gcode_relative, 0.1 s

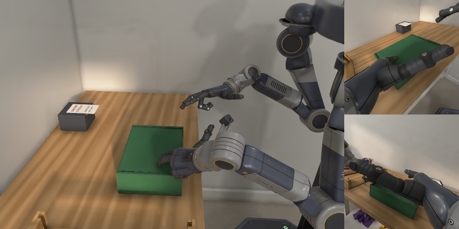R 378 -41 159, 29 58 -76, 88 14 45, 96, tips 123 11 37, 32 135 106, 4 135 116, -9 33 68, -19 34 62. L 431 138 83, -14 -43 -89, -94 34 -2, 96, tips 123 -11 37, 30 -133 108, 4 -138 114, -9 -33 67, -19 -34 62. Base. Camera 458 761 608, 4 -87 -48, -100 -5 2

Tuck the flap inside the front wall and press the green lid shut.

T1 G91 G1 X-0.1 Y0.2 Z0.3 A-0.2 B-0.1 C0.0 S96.0
T2 G91 G1 X-0.1 Y0.1 Z-1.7 A0.2 B0.0 C-0.1 S96.0
T2 M100 (middle) 1.2 1.4 1.3
